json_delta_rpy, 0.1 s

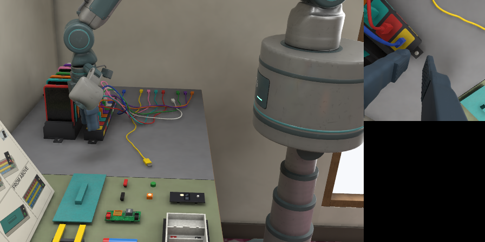R 646 126 62, -9 -3 -100, -50 87 2, 25. Base. Camera 444 1160 539, -4 -91 -40, -100 2 4

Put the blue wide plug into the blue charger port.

{"arm": {"position": {"x": -0.4, "y": -1.6, "z": -1.7}, "rotation": {"roll": 0.4, "pitch": -0.5, "yaw": 8.3}}}
